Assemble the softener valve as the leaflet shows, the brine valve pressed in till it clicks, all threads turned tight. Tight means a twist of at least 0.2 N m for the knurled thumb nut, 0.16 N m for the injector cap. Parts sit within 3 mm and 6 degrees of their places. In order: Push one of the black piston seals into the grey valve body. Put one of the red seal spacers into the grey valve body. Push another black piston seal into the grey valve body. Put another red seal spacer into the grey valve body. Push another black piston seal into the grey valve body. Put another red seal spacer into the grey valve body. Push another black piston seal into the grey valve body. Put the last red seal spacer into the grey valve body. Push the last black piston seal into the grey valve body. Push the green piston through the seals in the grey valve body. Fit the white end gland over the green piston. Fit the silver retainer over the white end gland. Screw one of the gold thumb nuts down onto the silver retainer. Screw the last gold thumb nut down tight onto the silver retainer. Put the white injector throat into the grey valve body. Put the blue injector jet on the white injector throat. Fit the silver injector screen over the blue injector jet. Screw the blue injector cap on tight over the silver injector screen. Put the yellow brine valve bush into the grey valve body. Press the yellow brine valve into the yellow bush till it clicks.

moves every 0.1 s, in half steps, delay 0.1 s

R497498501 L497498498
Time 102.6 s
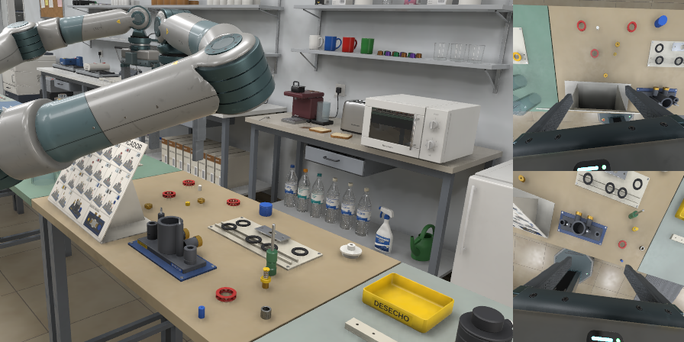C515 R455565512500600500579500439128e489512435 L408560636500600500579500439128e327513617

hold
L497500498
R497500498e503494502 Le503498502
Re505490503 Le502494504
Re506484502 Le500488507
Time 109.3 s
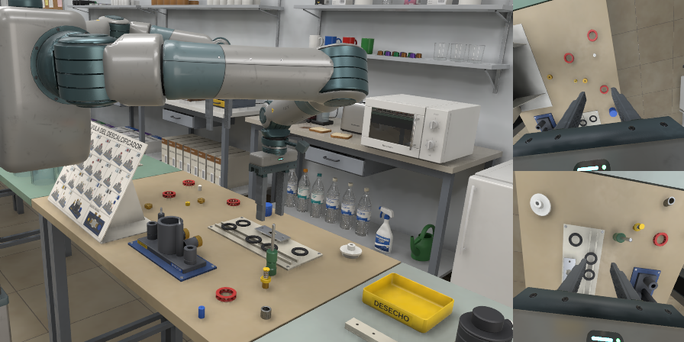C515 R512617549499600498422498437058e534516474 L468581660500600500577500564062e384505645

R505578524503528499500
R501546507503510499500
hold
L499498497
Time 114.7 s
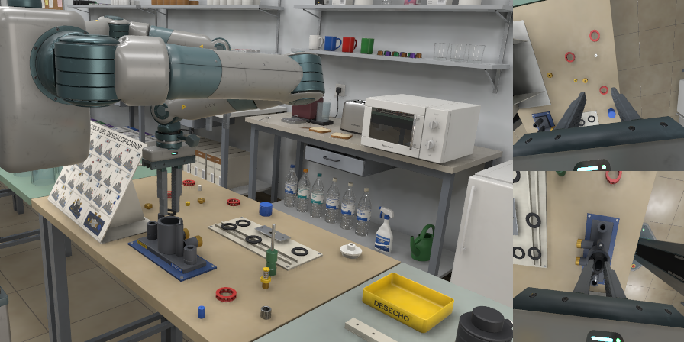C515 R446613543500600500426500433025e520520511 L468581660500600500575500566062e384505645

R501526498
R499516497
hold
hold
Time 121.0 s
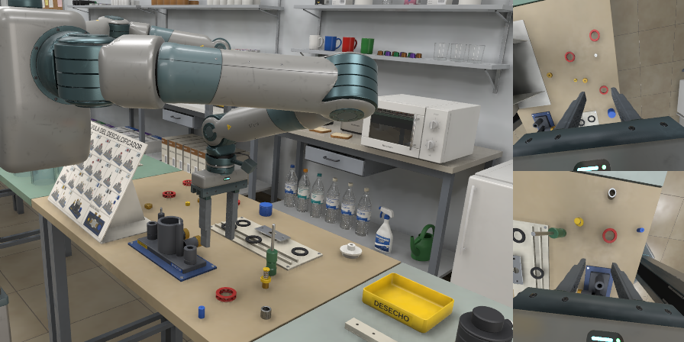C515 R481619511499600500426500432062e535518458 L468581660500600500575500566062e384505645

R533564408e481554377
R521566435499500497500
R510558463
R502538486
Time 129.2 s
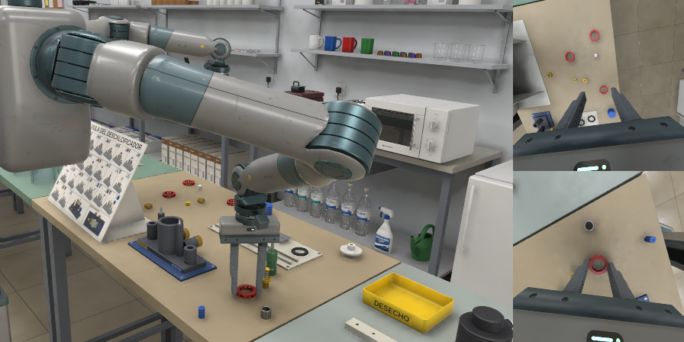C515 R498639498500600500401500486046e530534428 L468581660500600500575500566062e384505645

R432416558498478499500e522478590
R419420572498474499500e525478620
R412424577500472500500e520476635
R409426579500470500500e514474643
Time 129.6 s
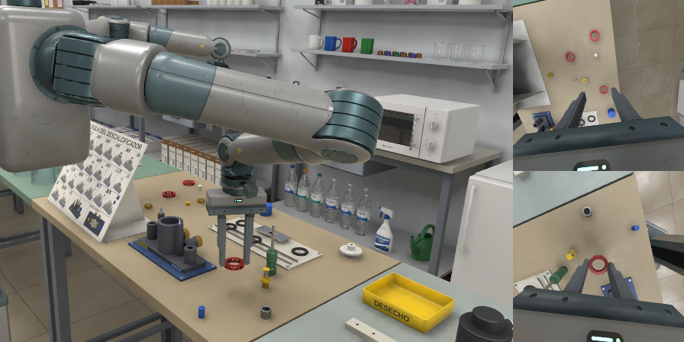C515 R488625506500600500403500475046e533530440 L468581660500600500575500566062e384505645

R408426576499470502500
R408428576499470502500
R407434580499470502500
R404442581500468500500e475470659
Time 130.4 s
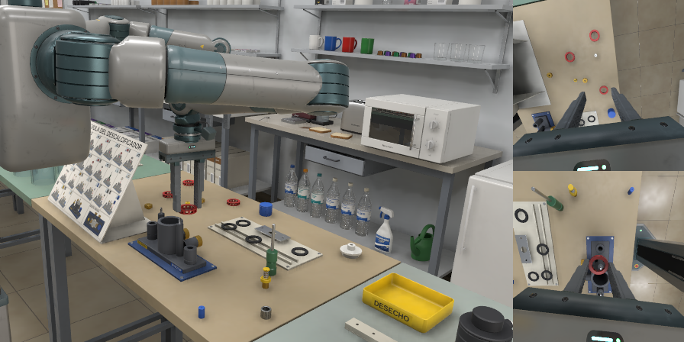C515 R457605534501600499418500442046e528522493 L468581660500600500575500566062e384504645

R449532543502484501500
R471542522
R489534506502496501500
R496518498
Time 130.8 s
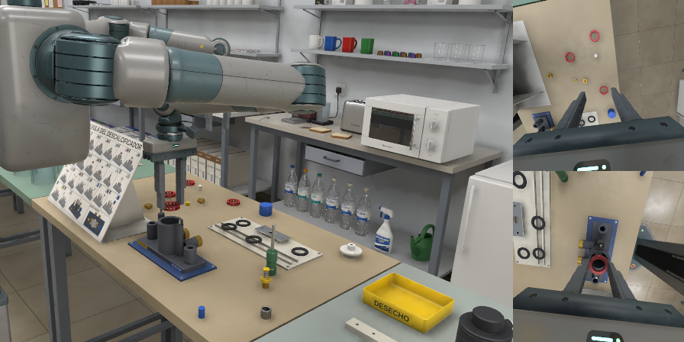C515 R446609544501600499426500433046e521526508 L468581660500600499575500566062e384504645

hold
hold
hold
hold
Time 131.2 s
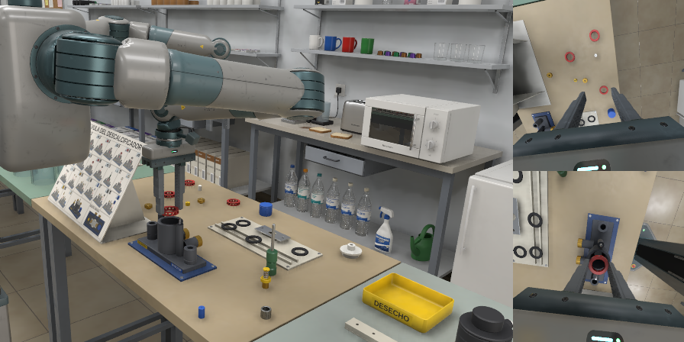C515 R446611544500600500427500432046e521528508 L468581660500600500575500566062e384504645

hold
R502498496
hold
R502498496
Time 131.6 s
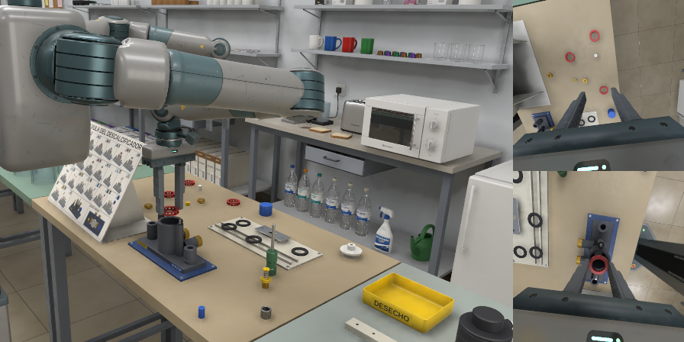C515 R446611544500600500426500432046e521528508 L468581660500600500575500566062e384504645

hold
hold
R500514496
R500530496
R500538496
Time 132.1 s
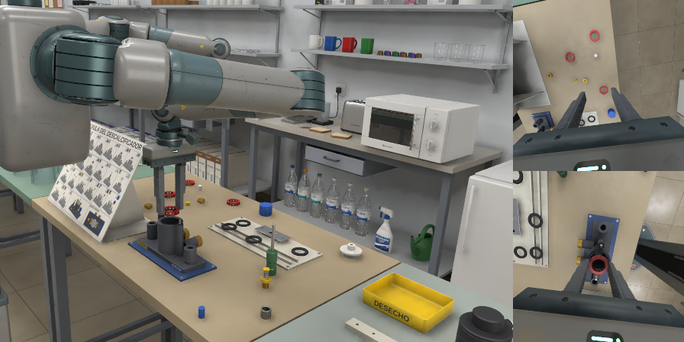C515 R446612544500600500426500432046e521528508 L468581660500600500575500566062e384504645

R500532496
R499520497
R499508497500500500500
hold
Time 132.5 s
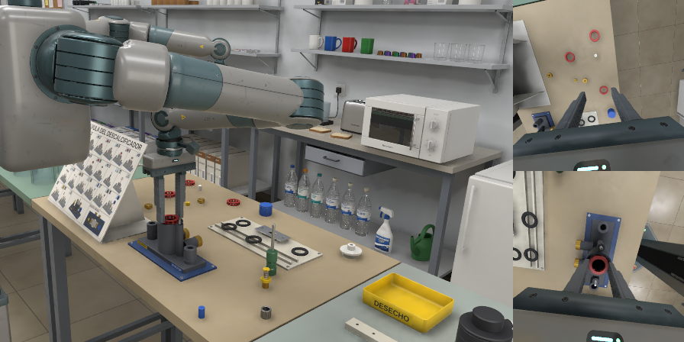C515 R446618543500600500426500432046e521533507 L468581660500600500575500566062e384504645

hold
R499498497500500500510
R499500497500500500509
hold
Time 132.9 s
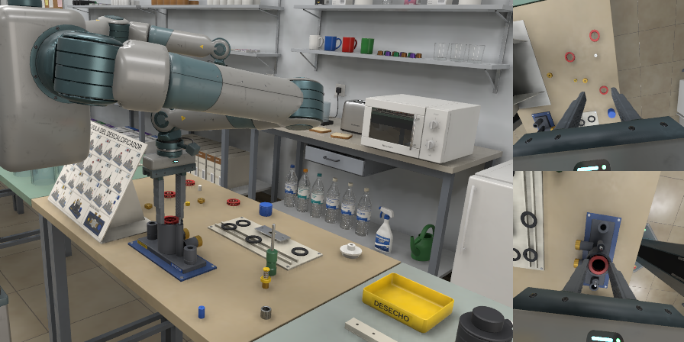C515 R446618543500600500426500432056e520533507 L468581660500600500575500566062e384504645

hold
R501496498
R502476501500502500500e504478500
R507456505500504500500e507462499
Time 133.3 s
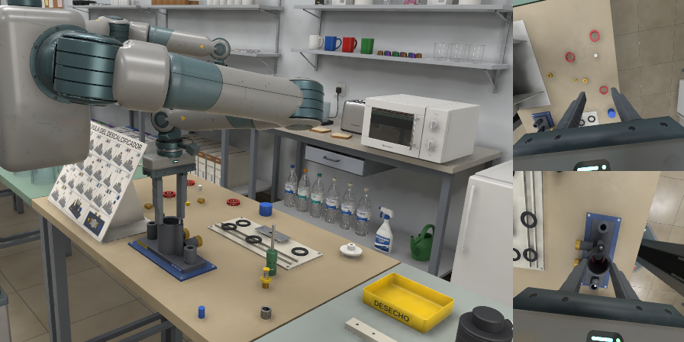C515 R446618543500600500426500432055e520533507 L468581660500600500575500566062e384504645

R519448521500514500500e511454494
R535454541500526500504e511460490
R556474568500540500500
R570494585500550500500
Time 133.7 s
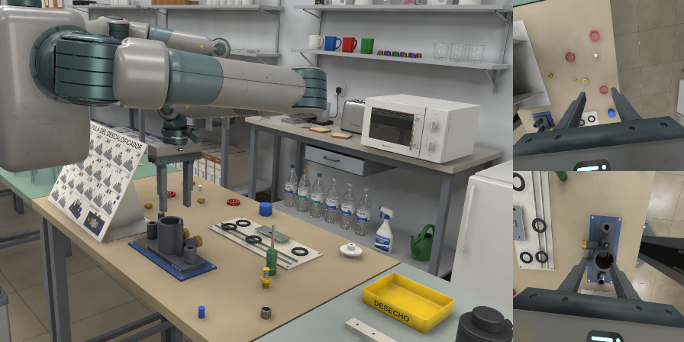C515 R450610548500600500420500440059e522527507 L468581660500600500575500566062e384505645

R580516593500556500500
R581530596500556500500
R579540595503556499500
R578544592503556499500e486530518
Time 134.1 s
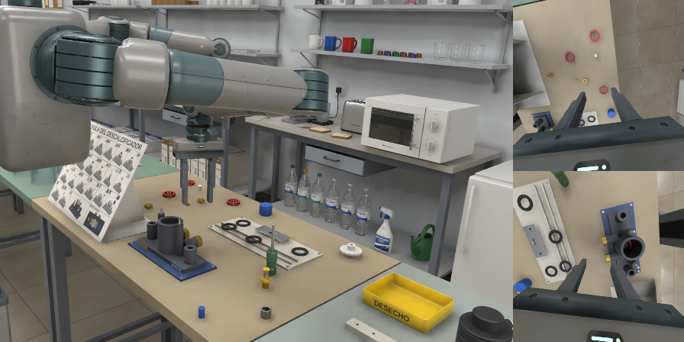C515 R464613564499600499405499468059e522527506 L468581660500600500575500566062e384505645

R578546592503556499500e483526523
R576548592501554498500e479528528
R567558581501548498500
R558564568503540497500
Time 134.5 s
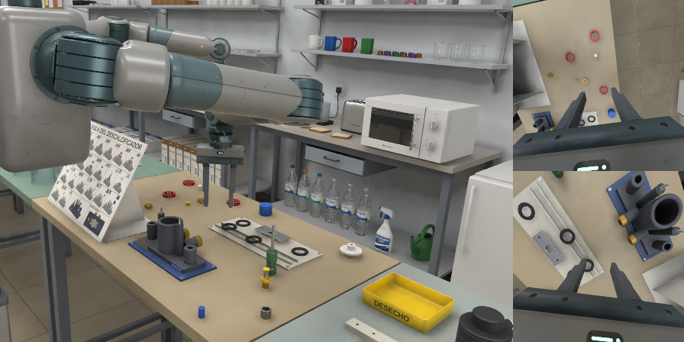C515 R477621580499600498400499500059e520532509 L468581660500600500575500566062e384505645

R537566544503526497500
R520558524503514497500
R506538507
hold
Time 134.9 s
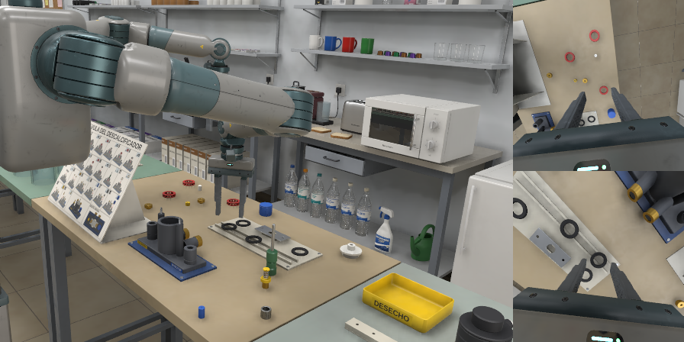C515 R483632588500600499401500515059e516539513 L468581660500600500575500566062e384505645

hold
hold
R497518497
R498534495
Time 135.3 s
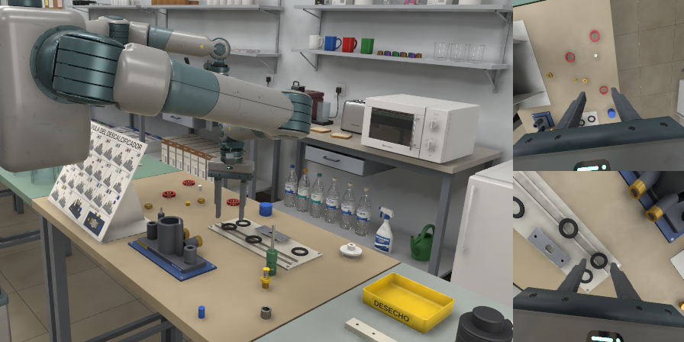C515 R483633588500600500401500515059e515540513 L468581660500600500575500566062e384504645

R496542494
R498534495
hold
R499508497
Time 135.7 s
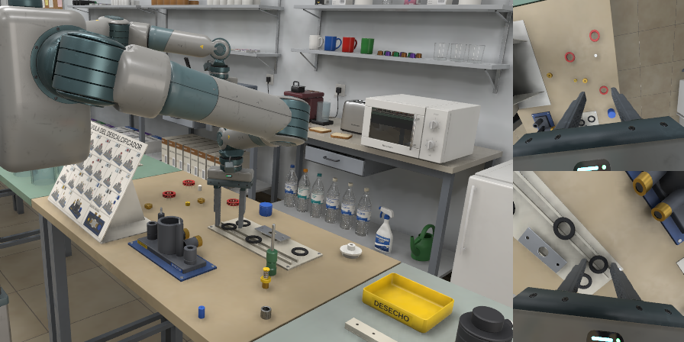C515 R483639588500600500401500515059e514544513 L468581660500600499575500566062e384505645

hold
R499498497500500500462
hold
hold
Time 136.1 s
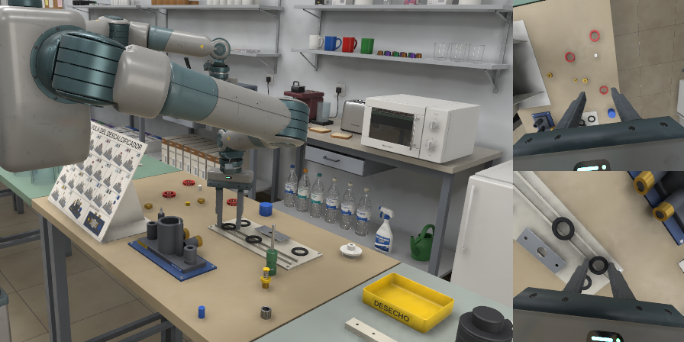C515 R483640588500600500401500515037e514545513 L468581660500600500575500566062e384505645

hold
hold
R501498498502500501494
hold
hold
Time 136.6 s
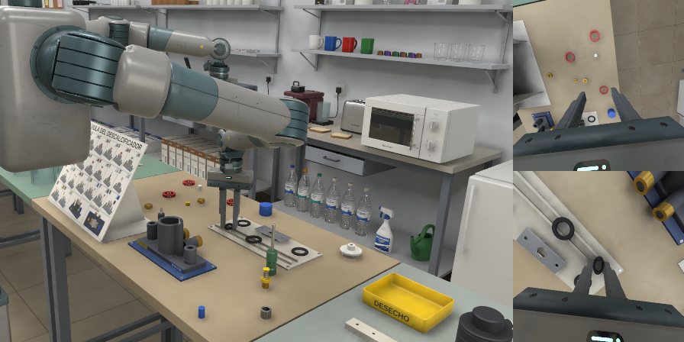C515 R483640588500600500401500515025e514544513 L468581660500600499575500566062e384505645

R499500497
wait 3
R497476497 L507520490
R493452491500498500500 L515544480
R482426475500488500500 L526578470
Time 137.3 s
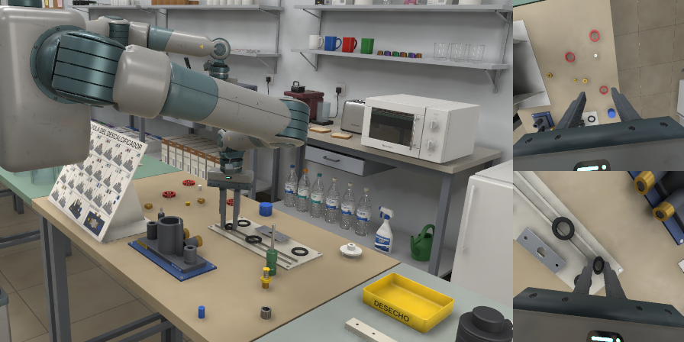C515 R483640588500600500401500515025e514544513 L468581660500600500575500566062e384505645

R465418454500476500500 L535598465502498501500
R452420436499464502500 L539612460
R439428424497458501500 L540618458
R435436418497454501500 L539620460501498498500
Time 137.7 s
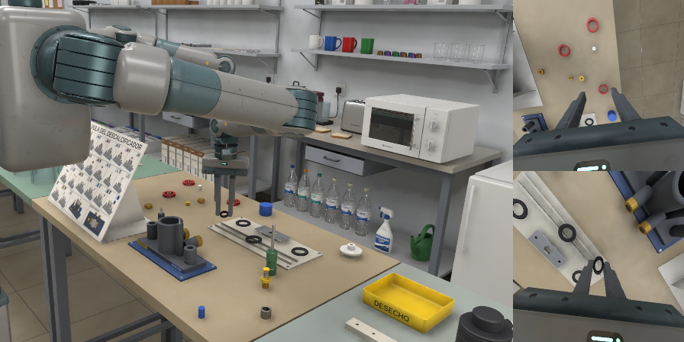C515 R478627582500600501400500504025e518537510 L473597655499600500575501566062e390513643

R434442417497454501500e516460483 L539622460e556572467
R434448417497454501500e515460485 L534620467
R434452417497454501500 L528616471
R432456416497454501500 L518598479
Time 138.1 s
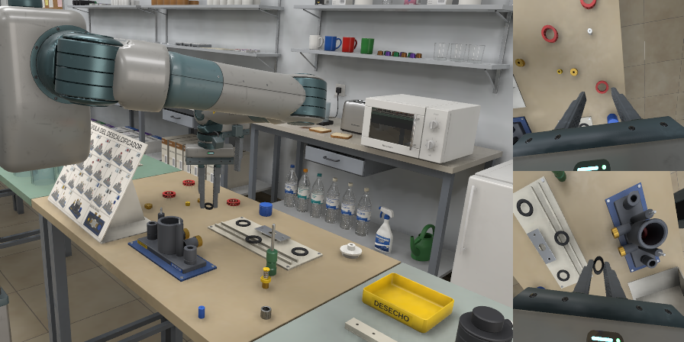C515 R468617569500600501403500478025e522530506 L480618649499600500574501567062e399525638

R434458417499454502500 L507576488
R434462417499454502500 L502542494
R435468419500454500500
R440482428498458499500
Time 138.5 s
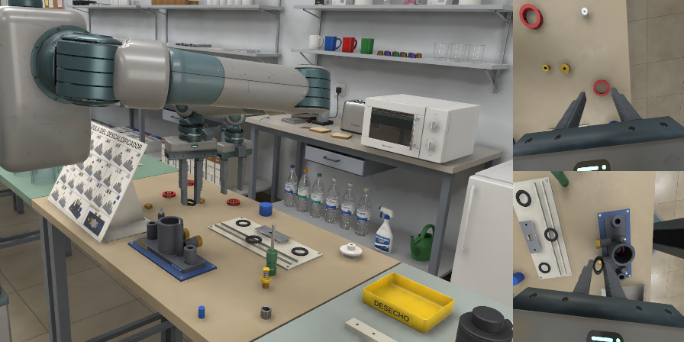C515 R457610555500600501412500452025e523525505 L482633646500600500574501567062e403534634

R449500441498466499500
R465522459497478501500
R480536476499486502500e495526502 L498498499
R490530487
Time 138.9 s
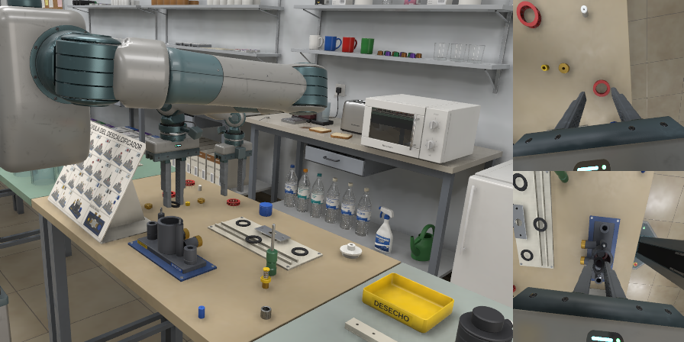C515 R448609544500600500424500435025e522526507 L482633646500600500574500567062e404535634

R496516494
hold
hold
hold
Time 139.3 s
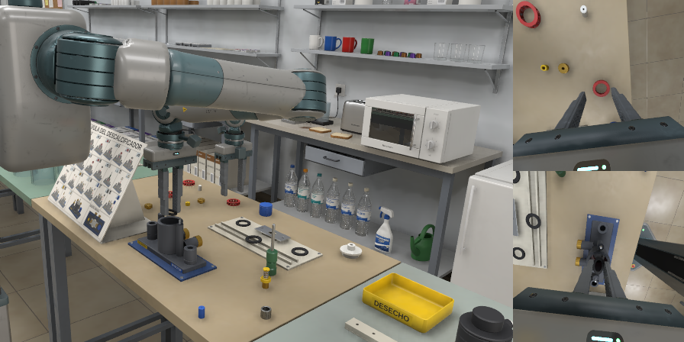C515 R447613543499600500426499432025e521528507 L483633646500600500574500567062e404534634

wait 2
R499512502 L501512503
R499524502 L504526506
R497530501 L506538507
R498526499 L506536507500498500500
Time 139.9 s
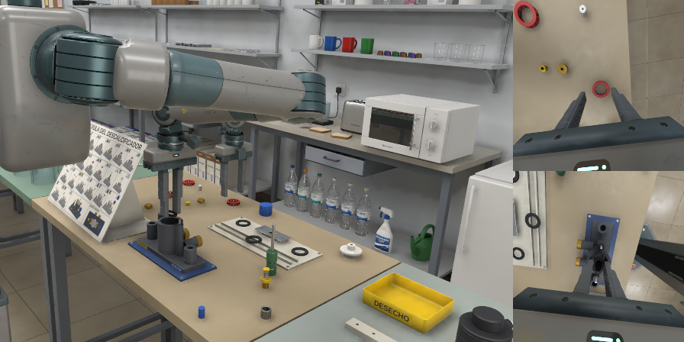C515 R447614543499600500426500432025e521530507 L483635647500600500574500567062e404536633

R499516497501500498500 L504530502
L502522501
L499512497
hold
